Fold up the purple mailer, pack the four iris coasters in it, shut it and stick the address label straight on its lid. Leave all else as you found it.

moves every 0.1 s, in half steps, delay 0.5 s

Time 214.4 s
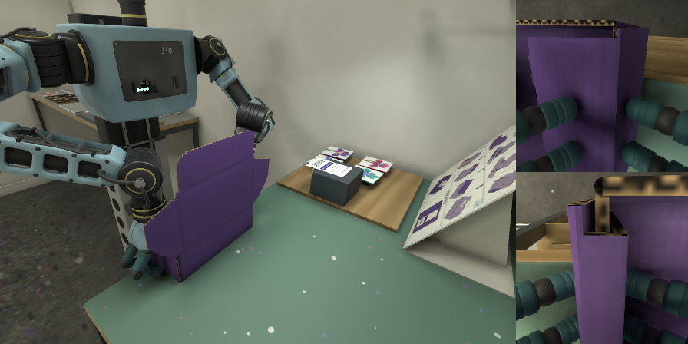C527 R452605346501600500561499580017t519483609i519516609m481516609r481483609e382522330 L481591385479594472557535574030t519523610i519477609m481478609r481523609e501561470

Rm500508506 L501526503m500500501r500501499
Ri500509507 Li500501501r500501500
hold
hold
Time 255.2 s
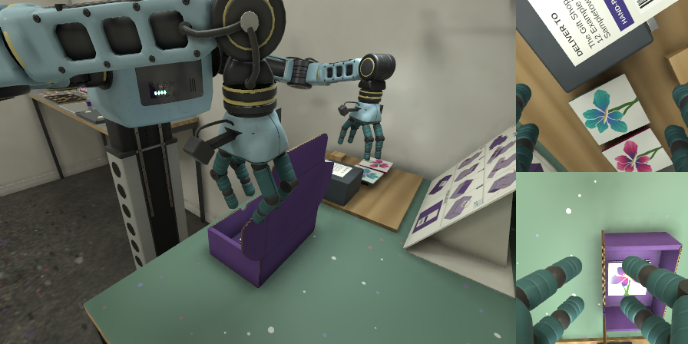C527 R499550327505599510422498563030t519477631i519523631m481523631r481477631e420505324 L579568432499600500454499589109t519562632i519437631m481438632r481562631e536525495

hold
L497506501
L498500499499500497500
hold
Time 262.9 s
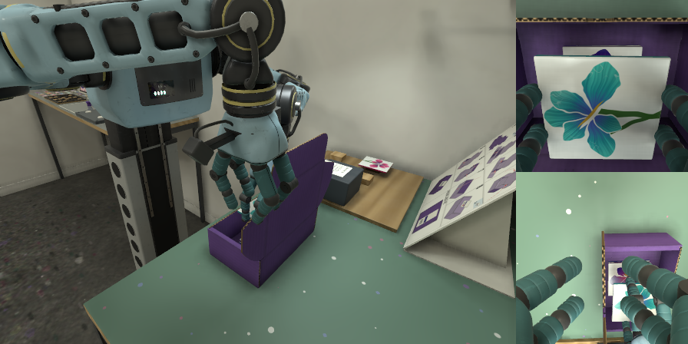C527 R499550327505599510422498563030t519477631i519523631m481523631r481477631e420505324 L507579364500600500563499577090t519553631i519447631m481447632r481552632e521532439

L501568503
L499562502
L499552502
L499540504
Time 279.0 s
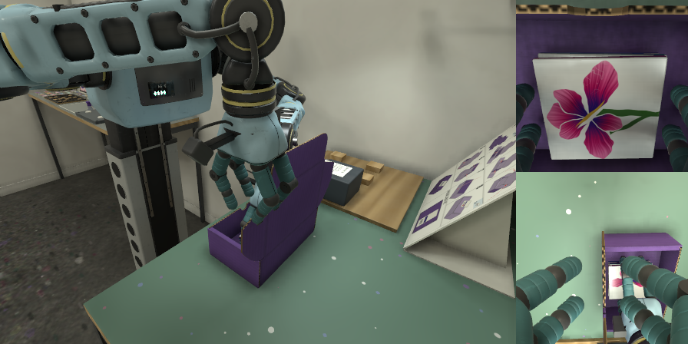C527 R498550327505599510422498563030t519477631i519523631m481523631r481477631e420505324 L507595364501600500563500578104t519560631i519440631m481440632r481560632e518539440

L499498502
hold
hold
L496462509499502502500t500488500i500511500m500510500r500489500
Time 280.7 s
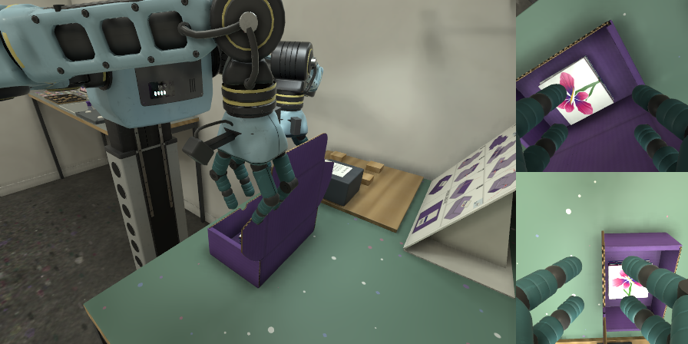C527 R499550327505599510422498563030t519477631i519523631m481523631r481477631e420506324 L517560381498600497598503521043t519527631i519468631m481466631r481533631e533523455

L555470519493570502500t500500501i500501500m500501500r500499500
L530482512496538500500t500497500i500505499m500506499r500495499
Lt500501501i500498501m500499501r500501501
hold
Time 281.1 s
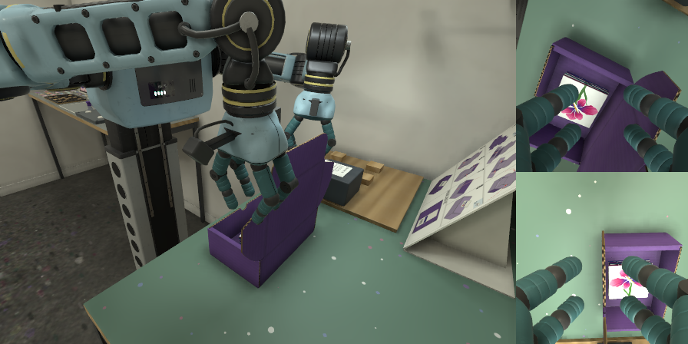C527 R499550327505599510422498563030t519477631i519523631m481523631r481477631e420506324 L530553385492600495593506464033t519524631i519475631m481475631r481525631e536519461

Lt500501500
Lm500499500
B496499500
B484496499
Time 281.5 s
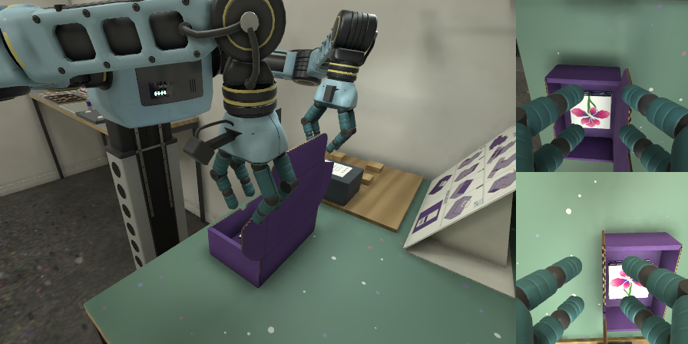C527 R499550327505599510422498563030t519477631i519523631m481523631r481477631e420506324 L537549387489599495578506438027t519522631i519479631m481479631r481522630e536517463

B470492498
B462490497
B465491497
B477495498
hold
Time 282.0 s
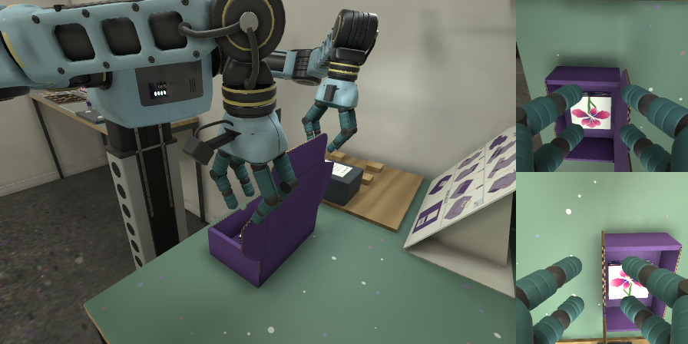C527 R498550327504599510422497563030t519477631i519523631m481523631r481477631e417506325 L537549387489599495578506437030t519523631i519477631m481477631r481523631e534517464

hold
hold
hold
hold
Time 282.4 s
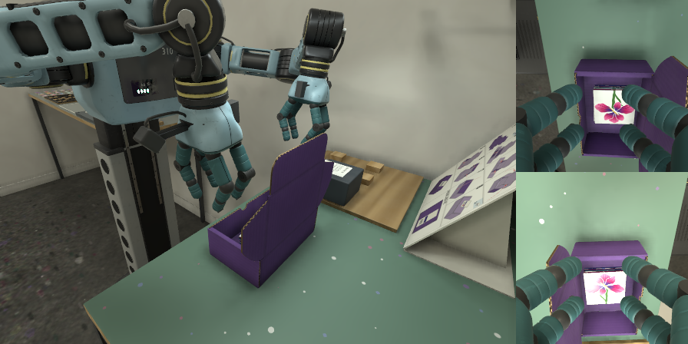C527 R480549334506599509423499564030t519477631i519523631m481523631r481477631e403506331 L520548394490599495577505437030t519523631i519477631m481477631r481523631e521517469

hold
hold
hold
hold
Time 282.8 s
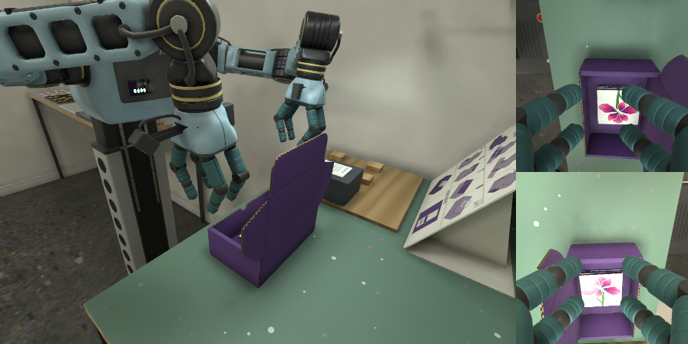C527 R483551333504599510423497564030t519477631i519523631m481523631r481477631e403506331 L523550393489599496577506437030t519523631i519477631m481477631r481523631e521517469

hold
hold
hold
hold
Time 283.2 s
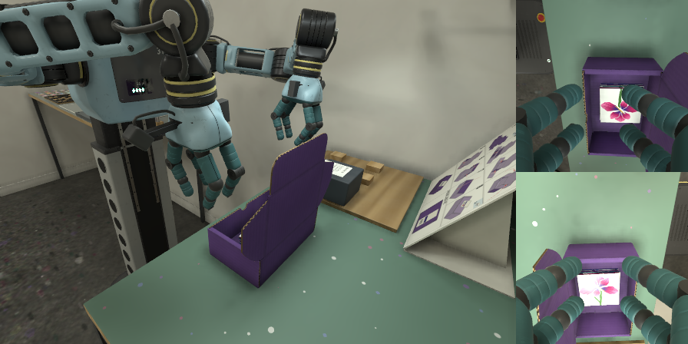C527 R481550333505599510423498564030t519477631i519523631m481523631r481477631e403506331 L521549393489599495577505437030t519523631i519477631m481477631r481523631e521517469

R519500495t500506500i500494500m500495500r500506500 L522500487t500495500i500506500m500505500r500495500
R537500487 L544502470499500497500
R557498480500498500500t500506500m500495500 L568502453497498497500t500495500r500494500
R568498475498498499500t500501500i500498500r500502500 L579504447495498496500t500496500i500504500m500505500r500495500
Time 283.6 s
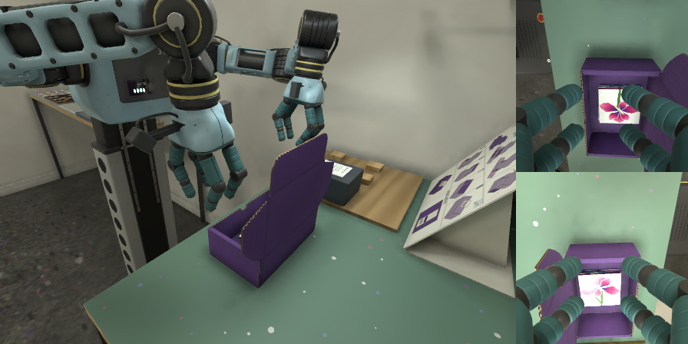C527 R482550333505599510423498563030t519477631i519523631m481523631r481477631e403506331 L521549393489599495577505437030t519523631i519477631m481477631r481523631e521517469

R565498476t500505498i500493498m500494498r500506498 L576502448t500495499i500507498m500506498r500493498
R555498481497498497500t500501500i500498500m500497500r500502500 L566502457496498494500t500498500i500502500m500503500r500498500
R539502489t500504499i500495499m500495499r500505499 L544504470
R522508494t500505498i500492497m500492497r500508497 L526508482
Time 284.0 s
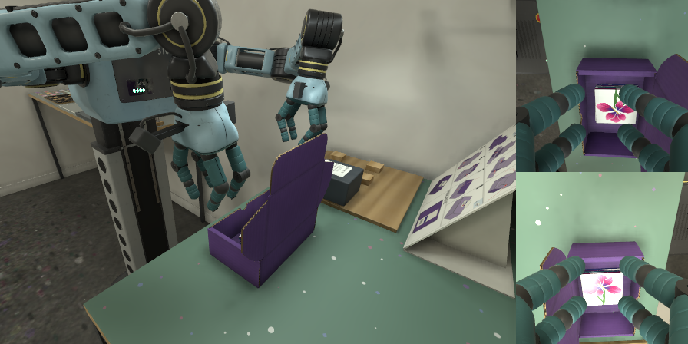C527 R485550332504599510423497563021t519482631i519519631m481520631r481481631e408506333 L525549390489599495577505437021t519519631i519481631m481481631r481519631e519516464

R510520497t500499500i500501500m500501500r500499500 L512520492
R503532499m500502501 L503532499
R499544502i500505502 L499544502
R499548504500500500500 L499550504
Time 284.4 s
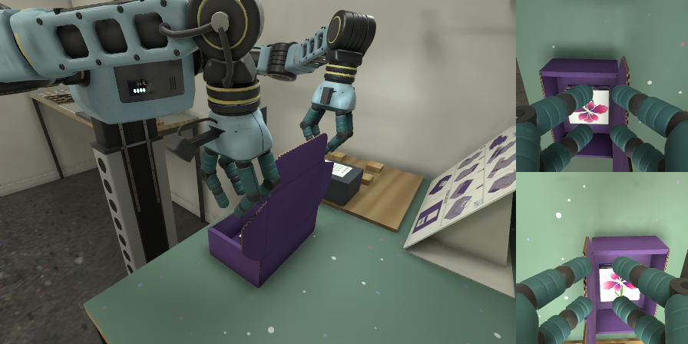C527 R496550328504599510422497562013t519485631i519515631m481515630r481485631e419505339 L538550382490599494578504438013t519515631i519486631m481485630r481514631e515512454

R499546504r500499501 L497546503
R497538503 L497540503
R497526503 L497526503
hold
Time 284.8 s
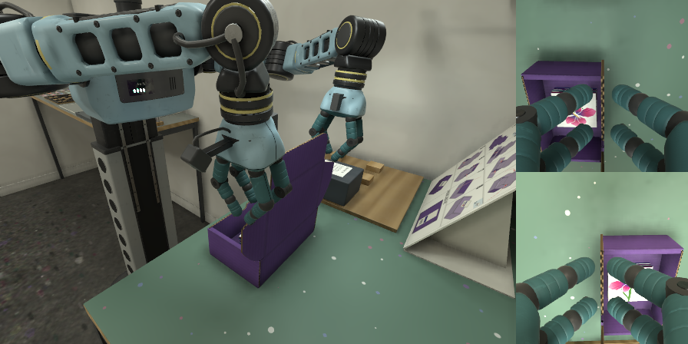C527 R498554327505599509422498562012t519485630i519514630m481514630r481486630e420507340 L540554380492599493578502438014t519515631i519485631m481485631r481515631e514514453

hold
hold
hold
hold
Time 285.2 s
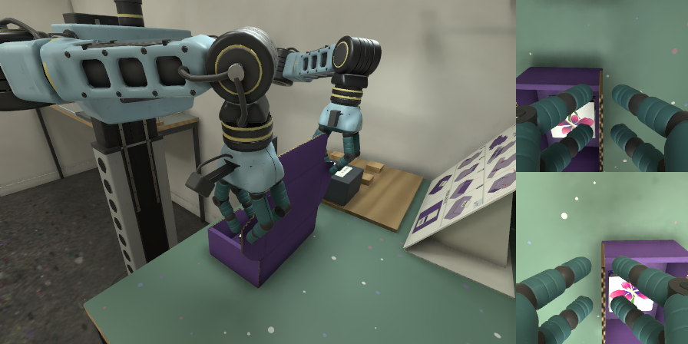C527 R498561327505599509422498562015t519484631i519516631m481515631r481484631e420511339 L540561380492599493578502438014t519515631i519485631m481485631r481515631e515518454

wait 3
R497500503t500504500i500495500m500495500r500505500 Lt500495500i500505500m500505500r500495500
hold
Rt500504500i500495500r500506500 Lt500495500i500505500r500495500
R497498503t500504500i500495500m500495500r500506500 Lt500495500i500506500m500505500r500495500
Rt500504500i500495500m500495500r500506500 Lt500495500i500505500m500505500r500495500
Rt500504500i500495500m500495500r500506500 Lt500495500i500506500m500505500r500495500
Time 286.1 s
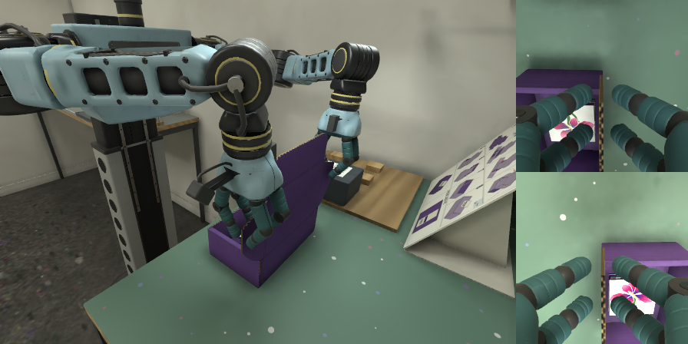C527 R498562327505599509422498562015t519484631i519516631m481515631r481484631e420511339 L540562380492599493578502438014t519515631i519485631m481485631r481515631e515518454

Rt500504500i500495500m500499500r500501500 Lt500499500i500501500m500502500r500497500
Rt500501500i500498499m500498499r500503499 Lt500494497i500510495m500508496r500491496
Rt500505497i500490495m500490495r500511494 Lt500489494i500518490m500516491r500484491
Rt500510495i500482490m500481491r500520490 Lt500485491i500524486m500522487r500478486
